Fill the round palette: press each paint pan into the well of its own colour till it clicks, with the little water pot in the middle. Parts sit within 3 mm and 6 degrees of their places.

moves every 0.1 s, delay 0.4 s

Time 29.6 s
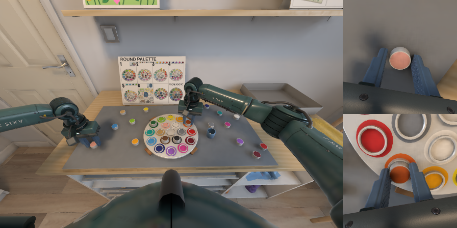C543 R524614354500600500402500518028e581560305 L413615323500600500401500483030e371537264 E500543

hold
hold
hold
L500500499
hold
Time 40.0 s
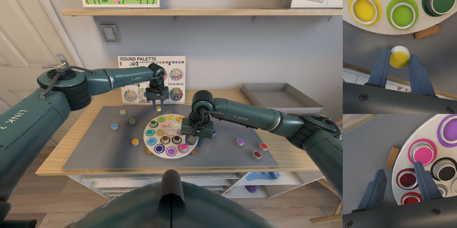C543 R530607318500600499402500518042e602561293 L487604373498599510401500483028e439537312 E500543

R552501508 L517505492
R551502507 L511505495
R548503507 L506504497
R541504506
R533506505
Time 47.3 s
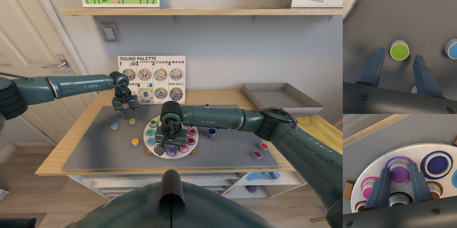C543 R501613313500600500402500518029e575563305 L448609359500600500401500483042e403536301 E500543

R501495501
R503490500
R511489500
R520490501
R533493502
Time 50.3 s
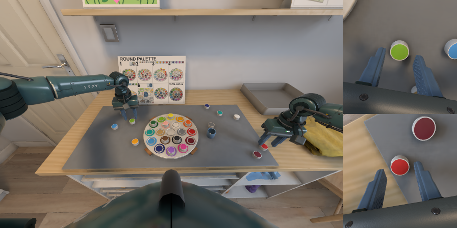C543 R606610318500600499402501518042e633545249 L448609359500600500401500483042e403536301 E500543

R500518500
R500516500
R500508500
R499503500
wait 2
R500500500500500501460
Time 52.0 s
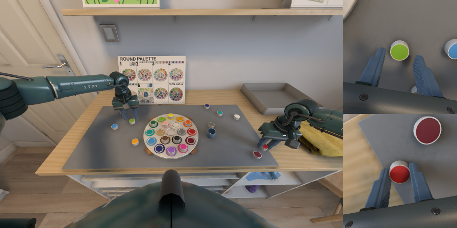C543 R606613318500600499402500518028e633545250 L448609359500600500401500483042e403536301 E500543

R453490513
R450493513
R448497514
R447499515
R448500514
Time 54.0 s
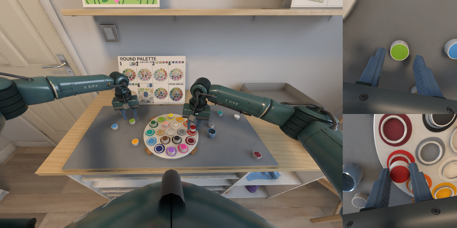C543 R528608340500600499402500518028e592557301 L448609359500600500401500483042e403536301 E500543

R500510500 L500511500
R500511500 L501506500
R500513500 L500503500500500500460
R500514500 L500502500500500500460
R500513500 L500502501500500500463
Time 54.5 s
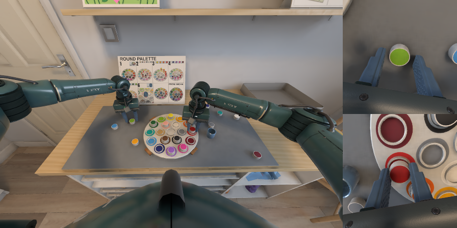C543 R528612340500600499402500518028e591559300 L448614359500600500401500483042e404538301 E500543

R500506500
R500500500
R500498500
hold
hold
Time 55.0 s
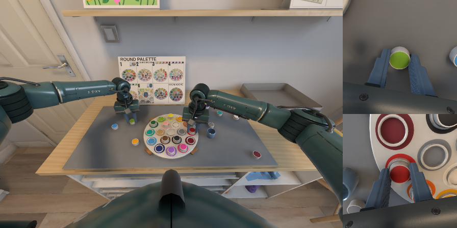C543 R528613340500600500402500518028e591560301 L448614359500600500401500483028e404539302 E500543

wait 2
R499498500500500500514 L500494500
L501486500
L506481501
L512483501
L519485502
R501499500 L524488503
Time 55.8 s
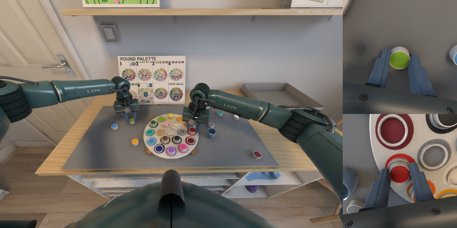C543 R528612340500600500402500518039e592559300 L448612359500600500401500483028e403537301 E500543

R501493500 L528492503
R503486501 L530495503
R510483504500501499500 L531498503
R520485508500502499500 L531500503
R531490513500503500500 L531500503
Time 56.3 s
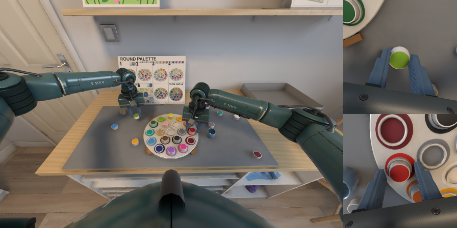C543 R528611340500600500402500518042e592559300 L458604360500600500401500483028e410535304 E500543

R541494516500503500500 L531500503
R548497519500503500500 L530501503
R551499521500504500500 L528503502
R553500521500504500500 L524504502
R553500521500503500500 L520505502e518502503
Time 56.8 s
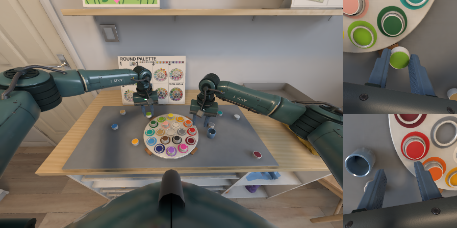C543 R541605345500600500402500522042e598555298 L475604361500600500401500483028e422536309 E500543

R552500521500503500500 L514505501e513501502
R552501521500503500500 L508504501e508501501
R552503521501503499500
R549505520501503499500
R542508517500504500500
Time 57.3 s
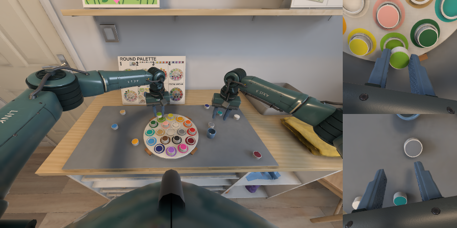C543 R569605355500600499404500528042e607552292 L487606362500600500401500483028e433537311 E500543

R533510513500504500500
R523510509 L501500500
R514507506501502499500
R506504503
hold
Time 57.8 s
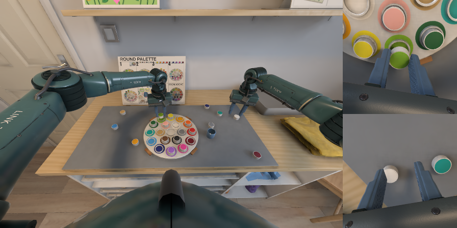C543 R593608364499600499406500534042e608552291 L488607362500600500401500483028e434538311 E500543

hold
hold
R500506500 L500505500
R500513500 L499510500
R500515500 L500512500
R500512500 L500511500
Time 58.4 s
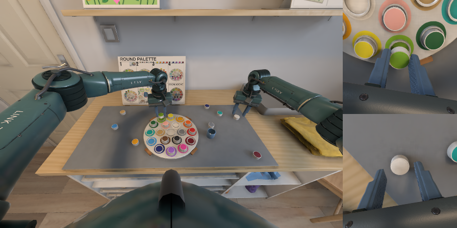C543 R596610366500600500406500535042e607552292 L488607362500600500401500483028e434538311 E500543

R500507500 L500512500
R500504500500500500460 L499513500
R500502500500500500460 L500513500
R500502501499500500460
R500501501 L500506500
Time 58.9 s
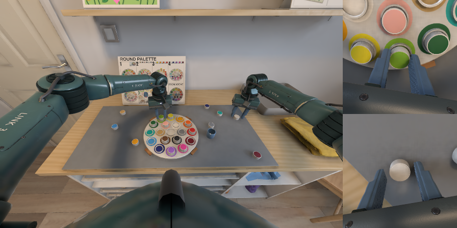C543 R596615366500600500406500535042e606555292 L488612362500600500401500483028e435540312 E500543

L500499500
L500498500
hold
hold
R500493500 L500498500500500500514
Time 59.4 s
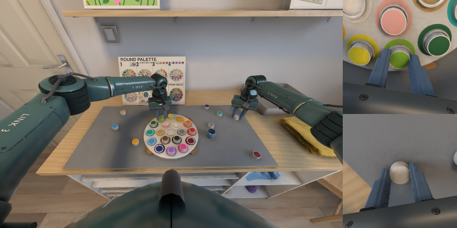C543 R596616366500600499406500535028e606555292 L488612362500600500401500483028e434541312 E500543

R498485500
R490481498
R481482496
R470486495
R460488493 L500499500
R452492491 L499495500
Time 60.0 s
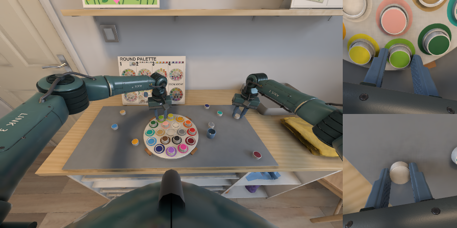C543 R596612366500600499406500535028e607553292 L488611362500600500401500483042e434540311 E500543

R449495491 L497491500
R448498491 L490490502500499500500
R448499491 L480491505500498500500
R448500490 L467493509500497500500
R449500490 L458496511500496500500
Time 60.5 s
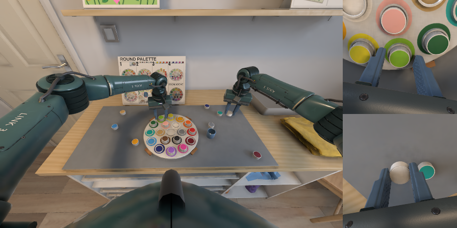C543 R576606362500600499406501535028e604552294 L487610362500600500401500483042e433539311 E500543

R449500491 L451499513500496500500
R449500491 L447500514500496500500
R448499491 L444500514499496500500
R449500491 L445500513499497500500
R451501491 L447501513500497501500
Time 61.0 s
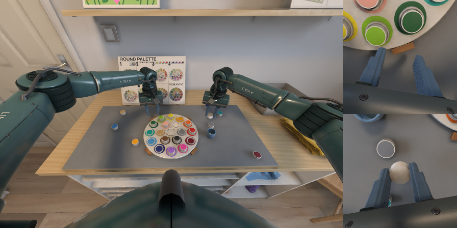C543 R549605358500600499406501535028e594554301 L472606366500600500402500478042e423538309 E500543

R453503492 L450503513500496501500
R459504493 L457505512500496500500
R467505494 L465506509500496500500
R477505496 L476505506501497500500
R486504498 L486502504501498501500
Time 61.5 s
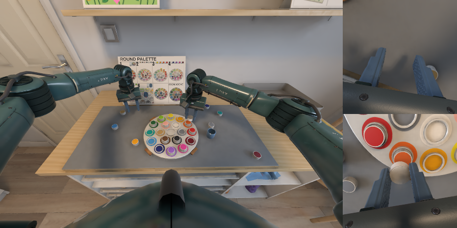C543 R522606353500600499406501535028e577555307 L443607374500600500404500472042e413539306 E500543

R494502499 L493501502
hold
hold
hold
R500505500 L500507500
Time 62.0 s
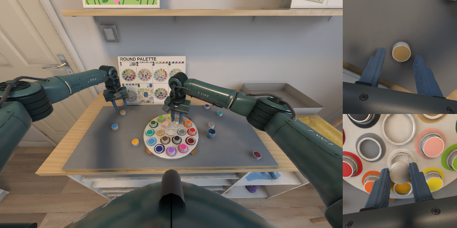C543 R508608351500600499406500535028e569556309 L429609378500600500406500467042e412542305 E500543

R500511499 L500513500
R500512499 L501515500
R500511500 L501511500
R500512500 L500507500
R500513500 L500504500500500500460
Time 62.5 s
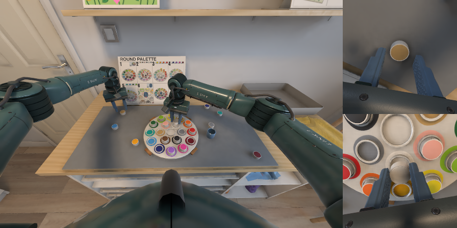C543 R508610351500600499406500535028e569557308 L429612378500600500406500467042e412543306 E500543

R500513500 L500501500500500499460
L500501501500500500462
R499505499
R499499499
R499497499
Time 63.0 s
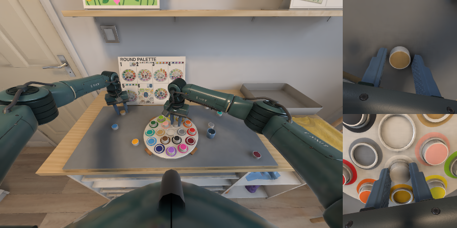C543 R508613352500600500406500535028e569558309 L429615378500600500406500467030e413545306 E500543

hold
hold
R499497500500500500514 L500493499
L501486499
L505482497
L511483493e493486498
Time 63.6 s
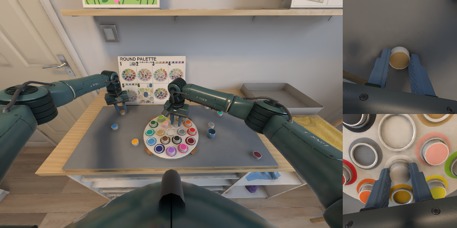C543 R508613351500600500406500535028e569558308 L429615378500600500406500467028e413545306 E500543

L518485488e492486497
R500499500 L524488484499499499500e492487495
R501494500 L528492482
R502490501500499500500 L529495481
R508489506501499500500 L530498480
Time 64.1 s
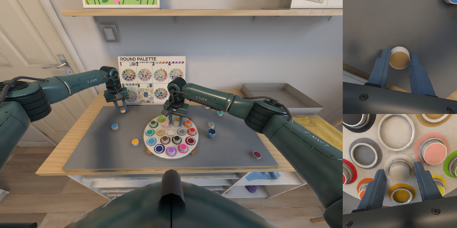C543 R508612351500600500406500535042e569558308 L432607376499600501406500467028e409539304 E500543

R515490512502498500500 L531499480
R524492519503497499500 L531500480
R530495525504497499500 L531500480
R536498529504497499500 L531500480
R539500531504497499500 L531500481
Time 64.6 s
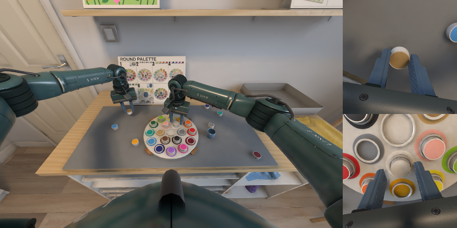C543 R510609353500600501406500534042e571555308 L447604365500600500406500466028e408535303 E500543

R540500532504497499500 L531500481500500500500
R540500532504497499500 L530500480
R539500531504497499500 L530500480
R539501531504497499500 L530500480
R539501531504497499500 L530501481e514495505
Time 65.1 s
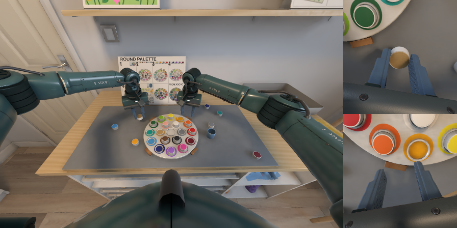C543 R528607367502600507404500529042e578552307 L464604355500600500406500466028e410534305 E500543

R536502530504497499500 L528502482
R531504526504497499500 L524504484
R524505521504497499500 L520505488
R516505514504497499500 L513505492
R510504508503498499500 L508504495
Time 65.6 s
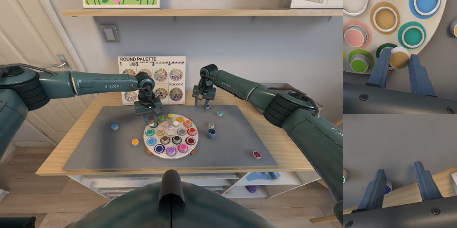C543 R549607383503599514403500523042e579550307 L480604344500600500406500466028e417532307 E500543

R505502504502499499500 L503502497
hold
L500500500
R500500500
hold
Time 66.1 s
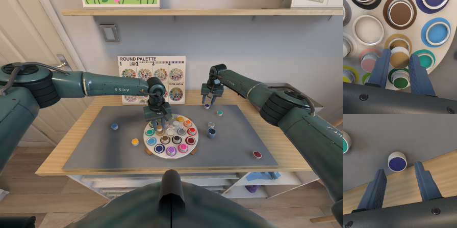C543 R560609391504598520402500519042e577550308 L487606339500600500406500466028e421533309 E500543

hold
R500507500 L500505500
R500513500 L500510500
R500515500 L500512500
R500512500 L500511500
R500508499 L500512500
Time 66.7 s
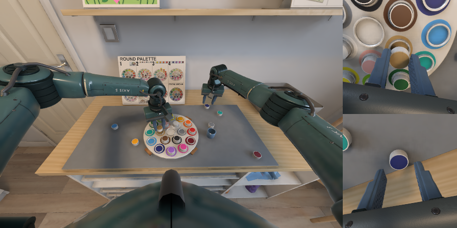C543 R560609391504598520402500518042e577551308 L488607339500600500406500466028e421533309 E500543

R500504500500500500460 L500513500
R500502501500500500460 L499513500
R500502501500500500460
R500501501500500500467 L499506500
L499499500
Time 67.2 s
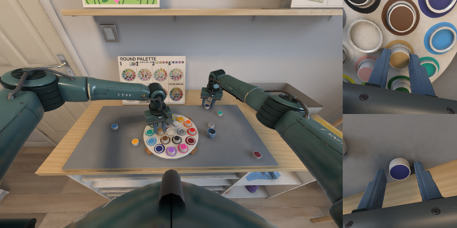C543 R560615391504598520402500518042e576553308 L488612339500600500406500466028e422536309 E500543

L500498500
L500497500
hold
hold
hold
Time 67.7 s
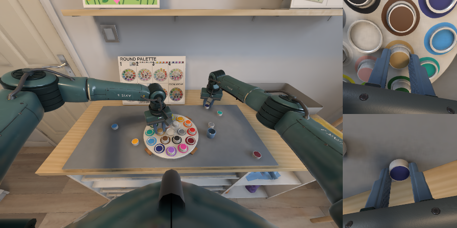C543 R559615391504598520402500518028e576553308 L488612339501600500406500466028e421536309 E500543

hold
R500493500 L500497500500500501514
R498485498
R493481492
R487484485
R479486477
R471488469
R466492463 L499496500
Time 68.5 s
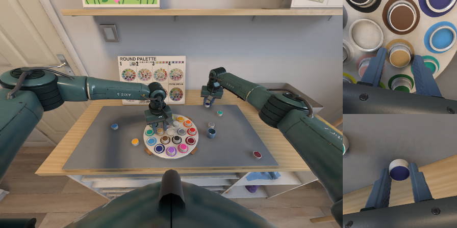C543 R558610390504598520402500518028e579551307 L488611339500600500406500466042e422535309 E500543

R464495461 L497491500500501500500
R463498461e504507497 L491489502
R463499460 L483491503500502500500
R463500460 L472494505500503500500
R463500460499500500500 L463496506500503500500
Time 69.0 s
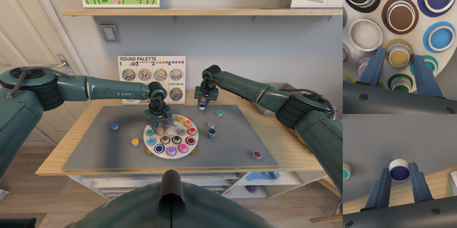C543 R543605374504598521402500518028e588550304 L487609339500600500406500466042e421534309 E500543

R462501461 L457498507500503500500
R462501460 L453499508500503500500
R463500461 L453500508500503500500
R463500460 L452501508500503500500e472499482
R464500461 L453501507500503500500e476498483
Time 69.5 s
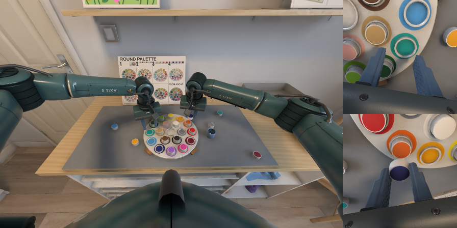C543 R523605353504598521402500518028e586554305 L471606342500600500404500471042e409533304 E500543

R464501461 L453500508500503500500
R465501463 L455501507499504500500
R466503464 L456503507499504500500
R470504469 L462505506500503501500
R477505475 L470505505500503501500
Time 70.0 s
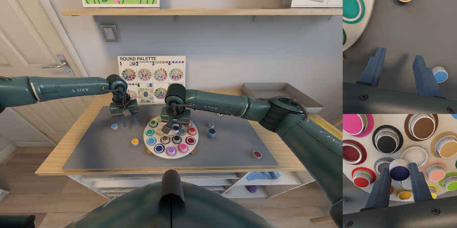C543 R503604333504598520402500518028e574556307 L446606346500600500403501477042e394533294 E500543

R484505483 L480505504
R490504489 L487504502500502500500
R496502495 L494502501
hold
hold
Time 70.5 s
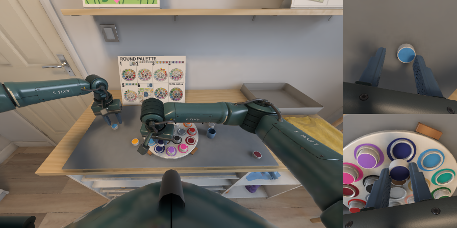C543 R489607318504598520402500518028e561558309 L428608349500600500402500482042e388535289 E500543

hold
R500505501
R500511501
R500512501
R499510500
R499511500
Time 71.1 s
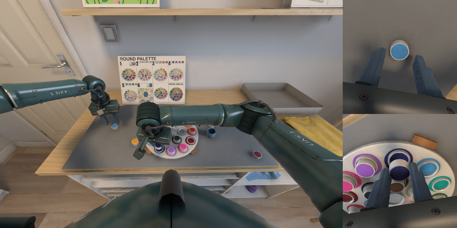C543 R488608317504598520402500518028e560559309 L427608350500600500401500484042e387535288 E500543

R500513500
R500513500
hold
R500505500
R499499500
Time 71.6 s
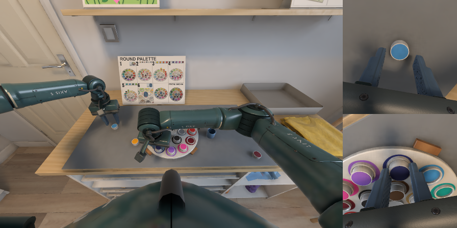C543 R488612317504598521402500518028e560561308 L427608350500600500401500484042e387535289 E500543

R499497500
hold
hold
hold
R499497500500500500514
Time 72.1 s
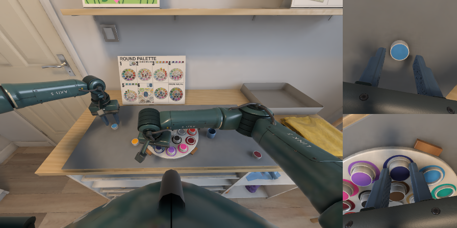C543 R488612317504598520402500518028e560561308 L427608350500600500401500484042e387535288 E500543

hold
hold
hold
R501500500
R501495500
R503490499
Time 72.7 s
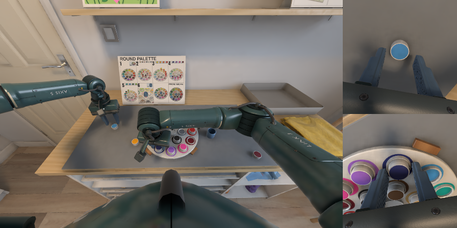C543 R487612317504598520402500518042e560561308 L427608350500600500401500484042e387535288 E500543

R511489499499500500500
R521490499498500500500e521499499
R533492498498500501500e533501496
R543496497497500501500
R550498497497500500500
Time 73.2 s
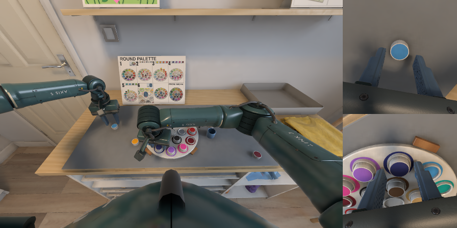C543 R488609317504598520402500518042e562559308 L427608350500600500401500483042e387535288 E500543

R554500496497500500500
R554500496497500500500
R554501496497500500500
R555501496497500500500
R555500495497500500500
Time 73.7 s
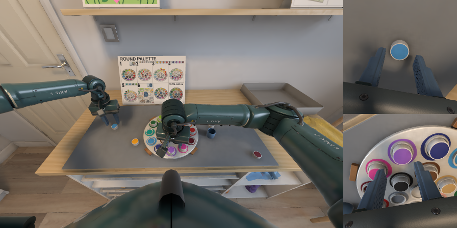C543 R509606315503599516402500518042e585558303 L427608350500600500401500484042e387535288 E500543

R555500496497500500500
R554500496497500500500
R554500496497500500500
R555500496497500500500
R554500496497500500500
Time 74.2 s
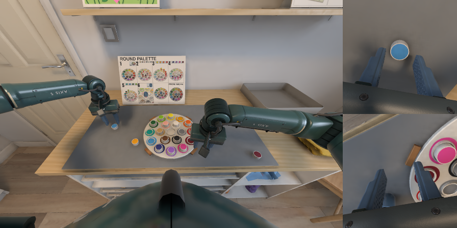C543 R538606313502599511402500518042e612555286 L427608350500600500401500484042e387535288 E500543

R553501496497501500500
R552502497497501500500
R550503497497500500500
R543505497497500500500
R535507498498500500500
